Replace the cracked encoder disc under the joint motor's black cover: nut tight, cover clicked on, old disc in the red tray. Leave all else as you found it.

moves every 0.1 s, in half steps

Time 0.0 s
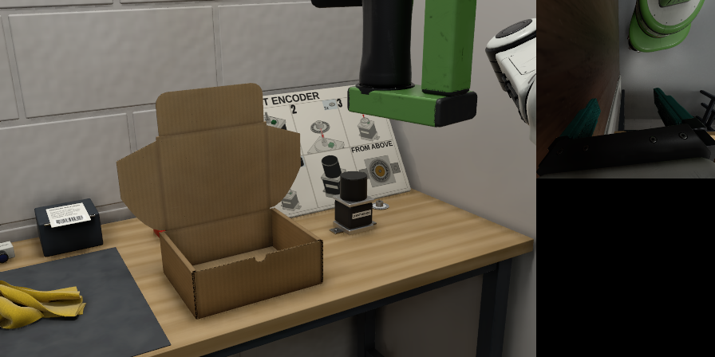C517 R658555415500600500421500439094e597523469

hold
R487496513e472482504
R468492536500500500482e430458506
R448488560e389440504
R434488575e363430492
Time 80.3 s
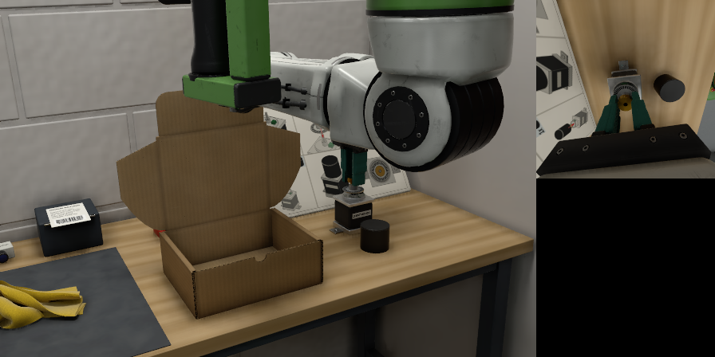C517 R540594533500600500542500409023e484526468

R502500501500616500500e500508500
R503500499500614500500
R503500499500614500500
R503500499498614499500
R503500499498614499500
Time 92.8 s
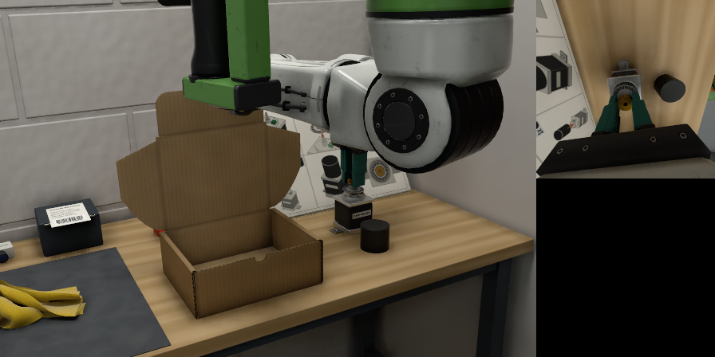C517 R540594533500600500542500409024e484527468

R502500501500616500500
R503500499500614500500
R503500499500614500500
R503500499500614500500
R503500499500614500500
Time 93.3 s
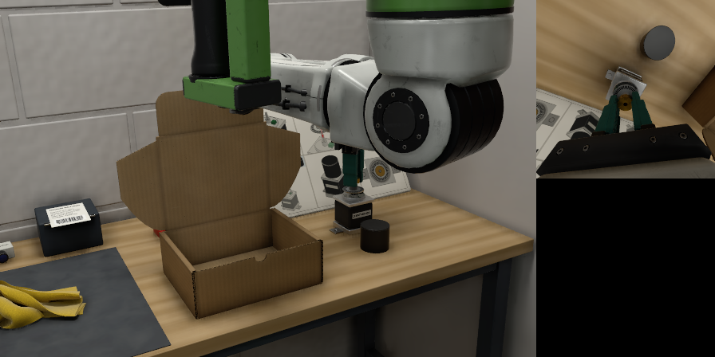C517 R540594533500600500443500418024e484526468

R503500499500616500500
R503500499500616500500e500506500
R503500499500614500500
R501500498500614500500
R501500498500614500500
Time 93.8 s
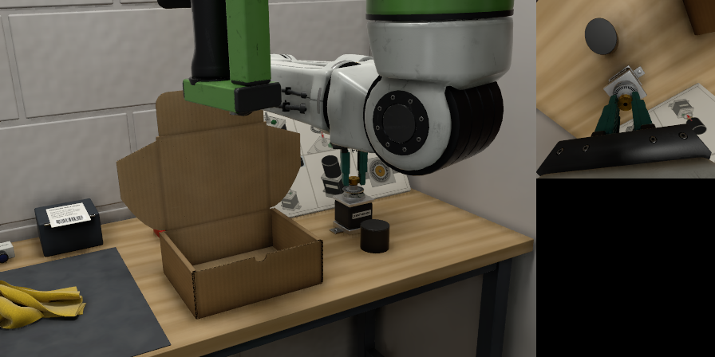C517 R540594533500600500400500507024e484527468

R501500498500608500510
R501500498500572500509
R501500498500532500500
hold
R501500498500502500500
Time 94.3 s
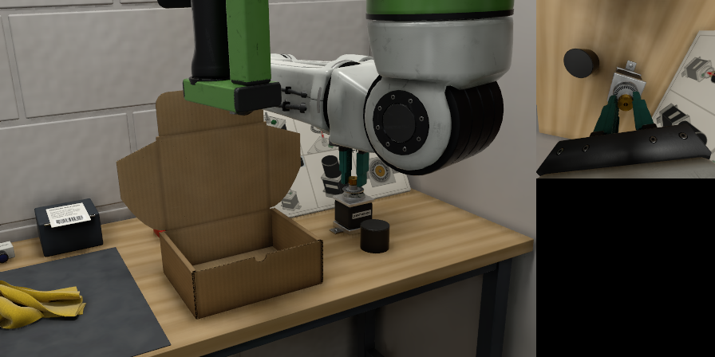C517 R540595533500600500418500558031e484526468

hold
hold
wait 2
R500498500500454500500
R500498500500408500500
R500500500500386500500
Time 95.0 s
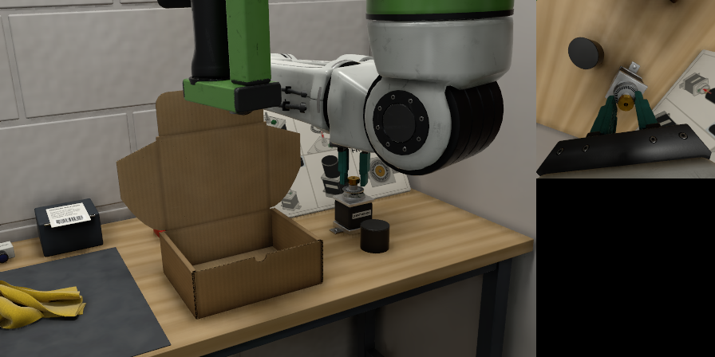C517 R540594533500600500404500530033e484526468

R500500500500386500500e498508499
R500500500500386500500
R500500500500386500500
R500500500500386500500
R500498500500386500500
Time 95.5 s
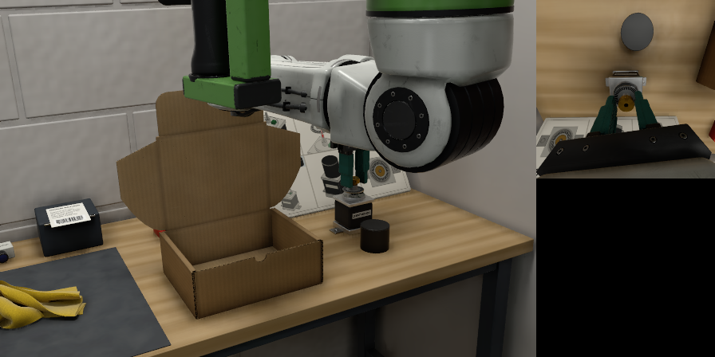C517 R540595533500600500426500433033e484527468

R500498500500386500500
R500498500500386500500
R500500500500386500500
R500500500500384500500
R500500500500384500500
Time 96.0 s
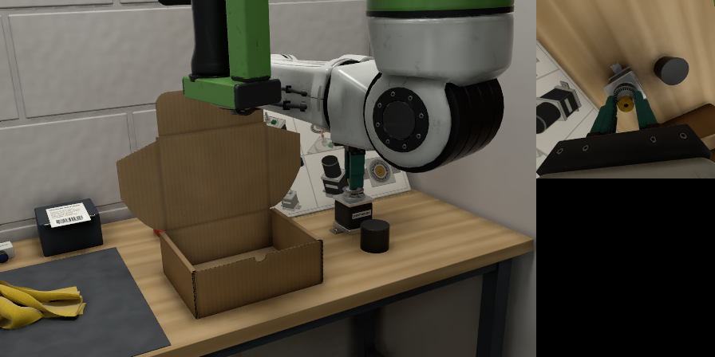C517 R540595533500600500521500402033e485527468

R500498500500386500500
R501498498500386500500
R501498498502386501500
R500500500502386501500
R500500500500386500500e498510499
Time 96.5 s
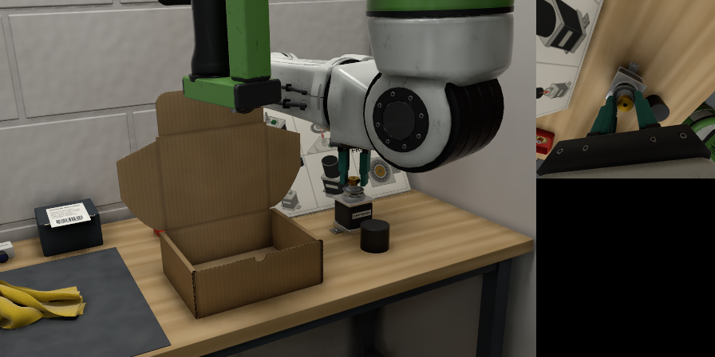C517 R540595533500600500595500468033e485526468

R500500500500386500500
R500500500500386500500
R498498499500386500500
R498498499500386500500
R500498500500386500500
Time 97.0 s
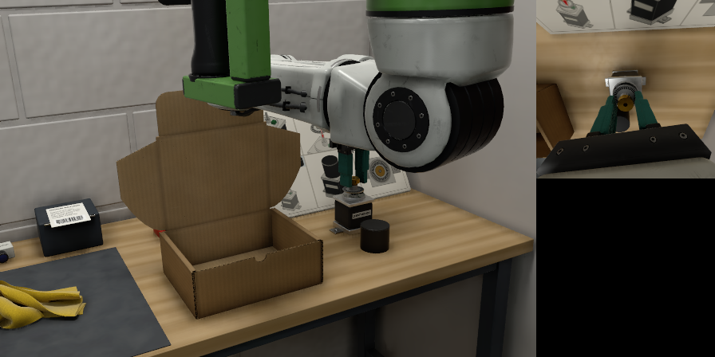C517 R540594533500600500576500565033e484527468

R502500501500386500500
R500500500500386500500
R501500498500392500481
R501500498500428500500
R500500500500476500500
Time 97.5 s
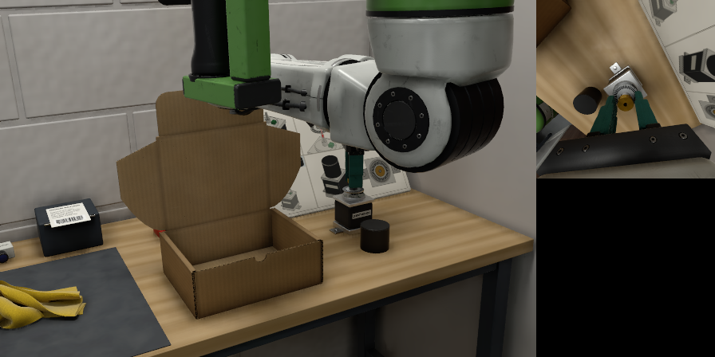C517 R540595533500600500494500600033e484526468

R500498500500536500500
R500498500500584500500
R500498500500608500500
R500498500500614500500
R500498500500614500500
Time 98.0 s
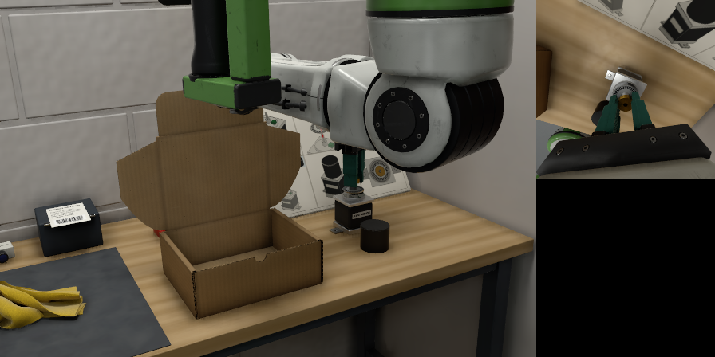C517 R540595533500600500558500581024e484526468

R500498500500612500500
R502498501500612500500
R502498501500612500500e502506501
R502498501500614500500
R500498500500614500500
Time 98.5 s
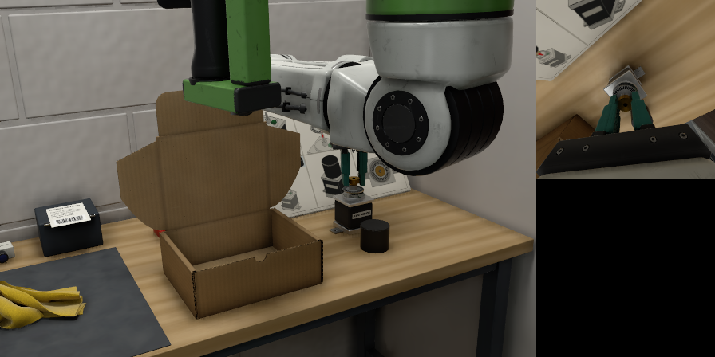C517 R540595533500600500600500492024e485527468

R502498501501612498500
R502498501501612498500
R502498501500614500500
R501498498500614500500
R501498498500612500500
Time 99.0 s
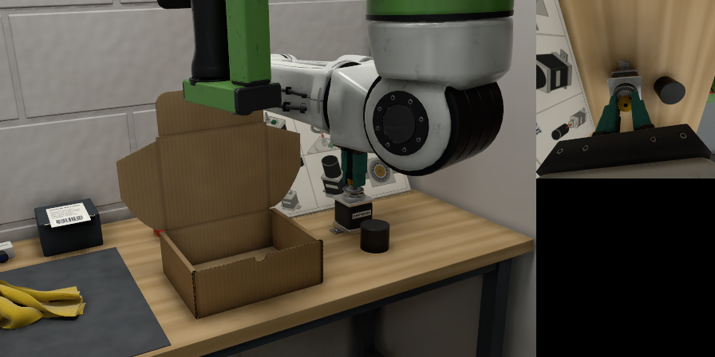C517 R540595533500600500545500411023e485527468

R500498500500612500500
R500498500500612500500
R500498500500612500500
R500498500500614500500
R500498500500614500500
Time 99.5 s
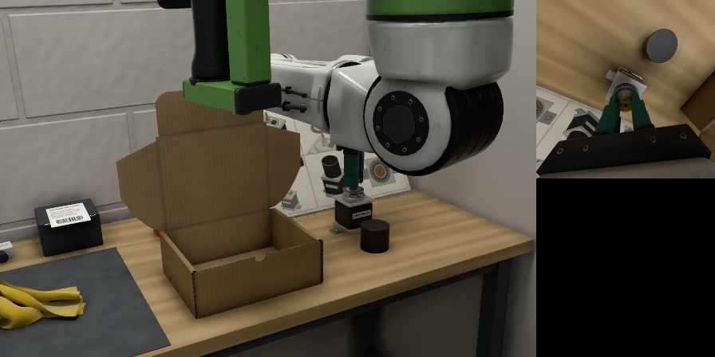C517 R540595533500600500447500415023e484526468

R500498500500612500500
R500498500500606500500
R502498501500568500500
R502498501500528500500
hold
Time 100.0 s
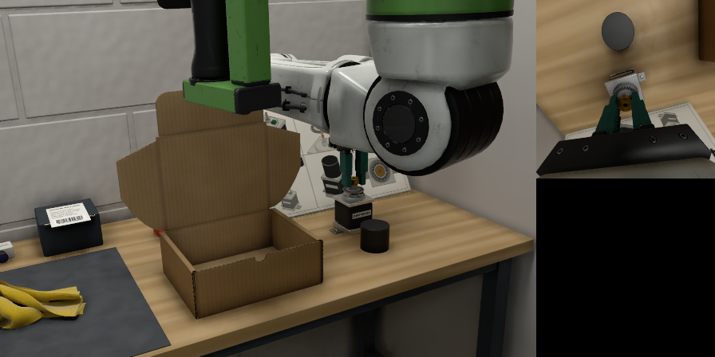C517 R540595533500600500405500468023e484526468

hold
R500498500500504500511
hold
hold
hold
R501496498500500500540
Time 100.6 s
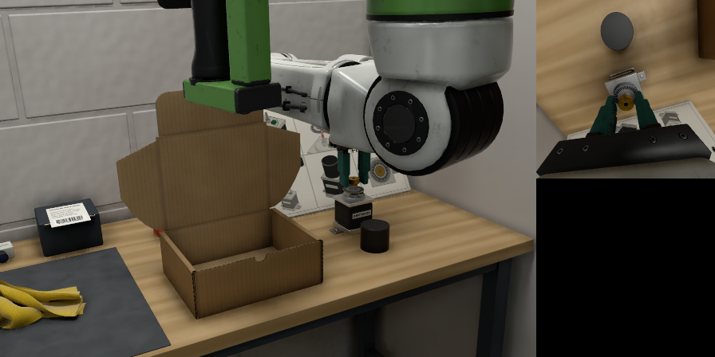C517 R540595533500600500405500470034e485526468

R501478498500500500540
R503460492500500500533
R509460468500492500500
R516478441500484500500e475488480
R520504418500478500500e470506476
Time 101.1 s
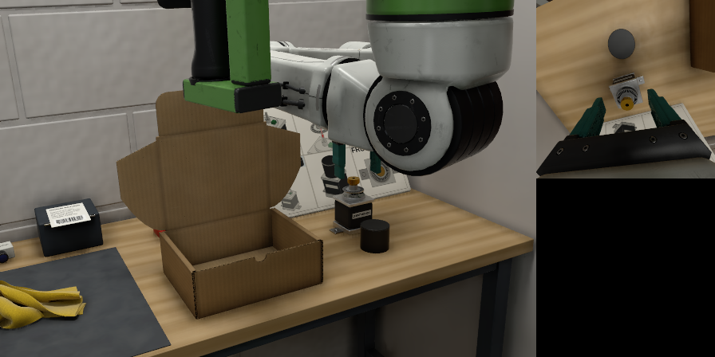C517 R542588527500600500407500464076e482522465

R523528411500474500500e468512473
R523552415498472499500e475526480
R519564429498474499500
R513562456500482500500
R506556480500490500500
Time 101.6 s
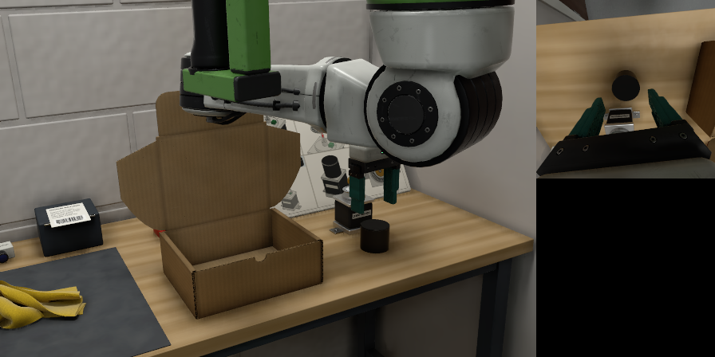C517 R547600508500600500417500445076e476529461

R501530494
R501510498500498500500
hold
hold
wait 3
R499498502
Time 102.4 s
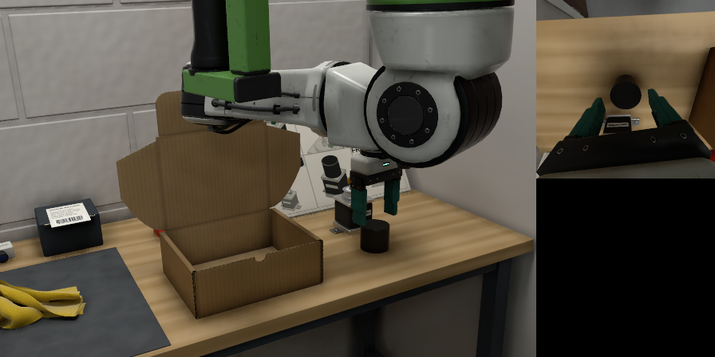C517 R547604507500600500418500443076e476531461

hold
hold
hold
R501530498
R502558497
R500560496
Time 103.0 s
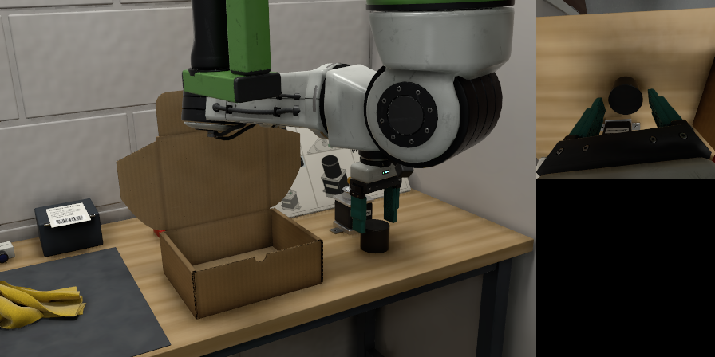C517 R547610507500600500418500443076e477535461

R501544498500500500470
R500524500
R500510500
R500502500
hold
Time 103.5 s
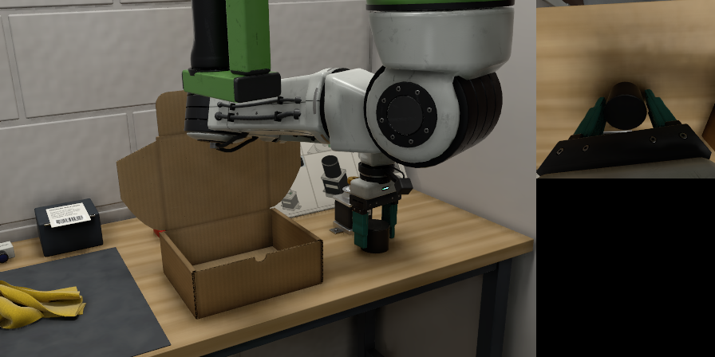C517 R547617507500600500418500443061e477538461

hold
hold
hold
hold
R500472500
R500444504500504500500
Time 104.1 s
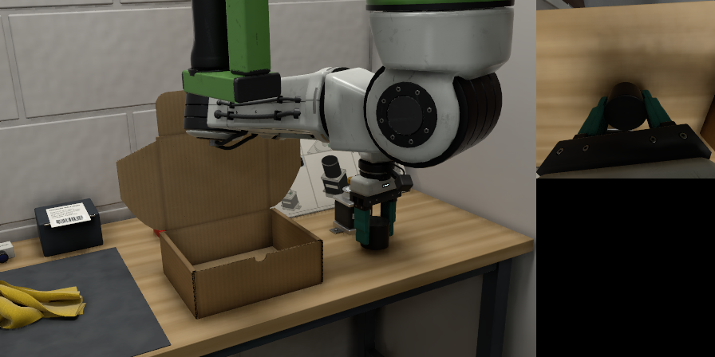C517 R547613507500600500418500443057e477537461

R495420516500512500500
R489410529500518500500
R486404541498522499500
R485408550498522499500
R482418562500522500500e516458512
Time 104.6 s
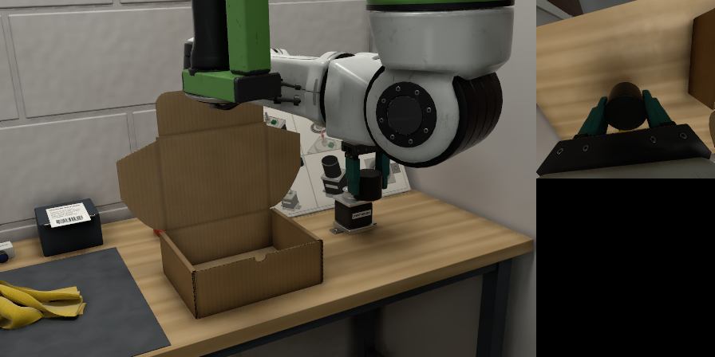C517 R544590517501600500409500458057e477523462

R481434571500522500500e525472520
R481460575500518500500e531488526
R484484570502512501500
R487510546502506501500
R494524520
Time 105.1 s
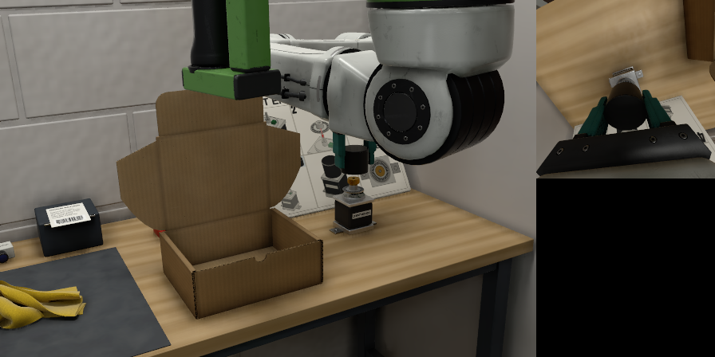C517 R540584532500600500405500470057e484520467

R499520506
hold
hold
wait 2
R501508498
R501520498
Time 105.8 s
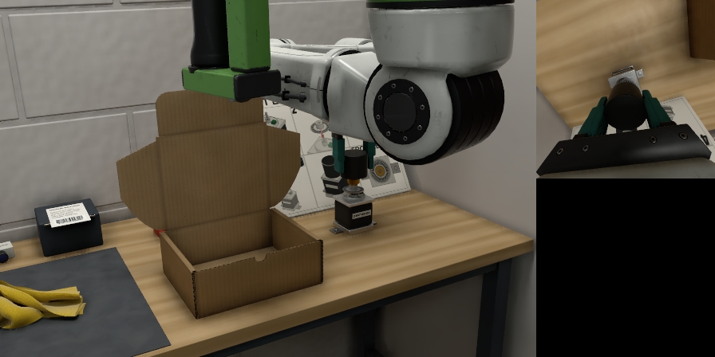C517 R540587533500600500405500470057e484522467

R500534500
R500540500
R501538498
R500528500
R500518500
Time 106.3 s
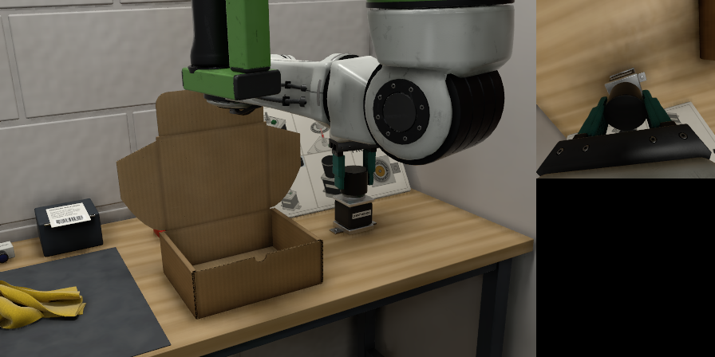C517 R540596533500600500405500470057e484527468

R498514499
R498510499
R500508500
hold
hold
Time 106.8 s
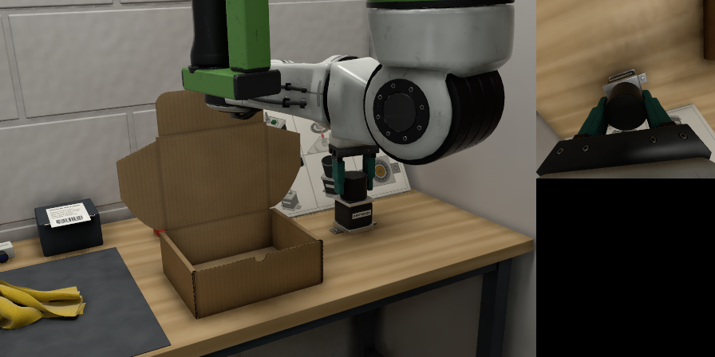C517 R540598533500600500405500470057e484528468

hold
R500506500
R500512500
R500518500
R500522500
R500524500
R501524498
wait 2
R501518498
R501510498
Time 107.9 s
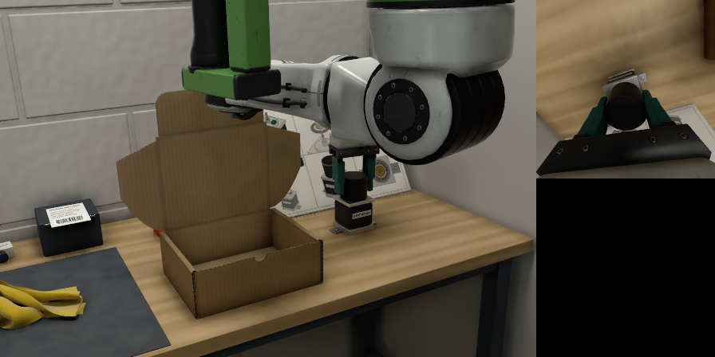C517 R540599533500600501405500470057e485528468

R501502498
R501494498
hold
hold
R501496498
R501498498498500499521
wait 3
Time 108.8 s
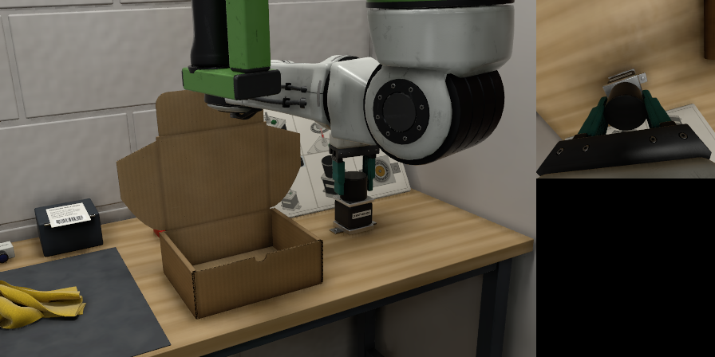C517 R540599533500600500405500470060e484528468

hold
R500498500500500500500
hold
R500500500
R500496500
R500470500
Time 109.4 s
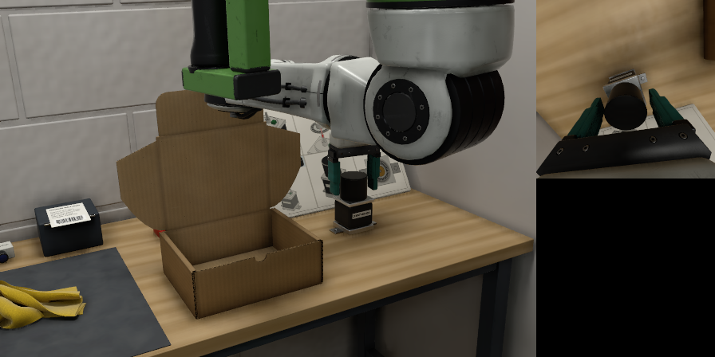C517 R540598533500600500405500470078e485528468

R499440497
R499418490
R501410479
R501410461
R500418448
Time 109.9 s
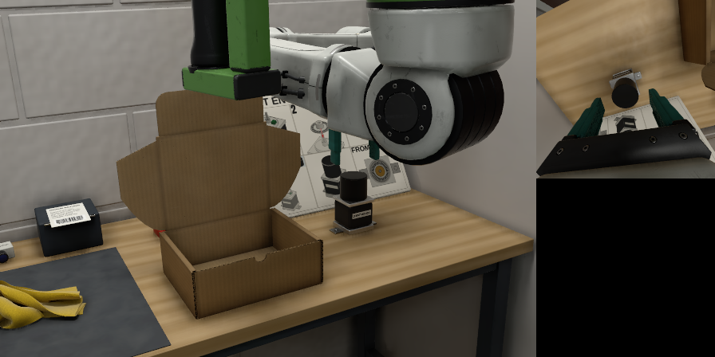C517 R540578528500600501405500470078e481516465

R500434451
R500452462
R499474478
hold
hold
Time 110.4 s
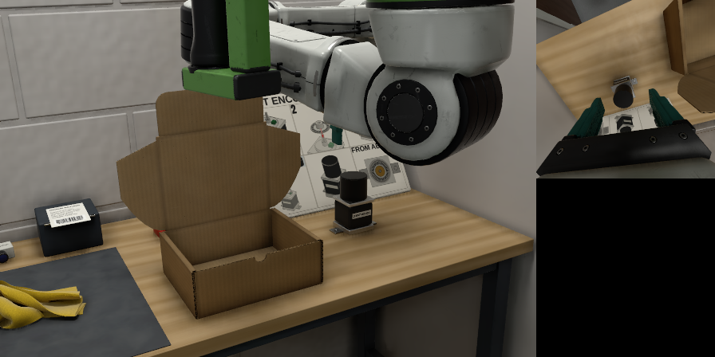C517 R540568520500600500405500470078e478509460

hold
hold
hold
hold
hold
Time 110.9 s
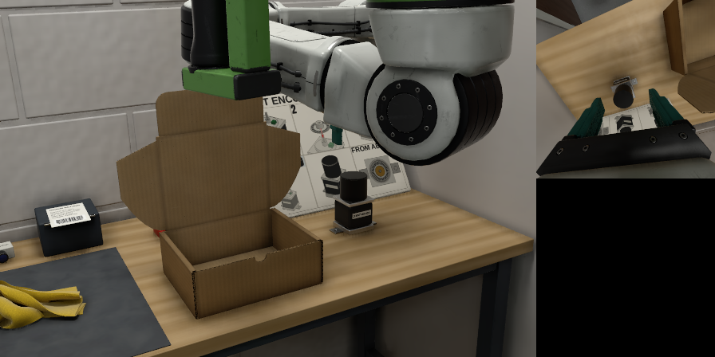C517 R540568520500600500405500470078e478509461

hold
hold
hold
hold
hold
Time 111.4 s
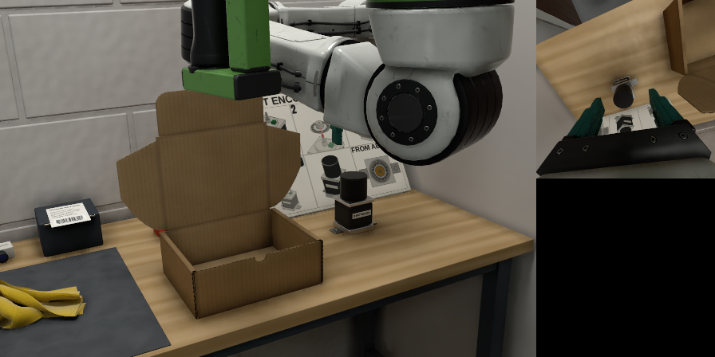C517 R540568520500600500405500470078e478509461

done
